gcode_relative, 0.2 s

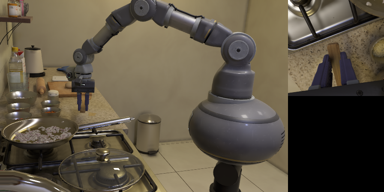R 632 83 104, 0 1 -100, 82 57 0, 20. Camera -120 1084 493, 41 -88 -25, -90 -43 6

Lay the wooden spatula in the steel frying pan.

G91 G1 X-12.5 Y36.2 Z22.7 A0.7 B0.7 C1.5 S0.0
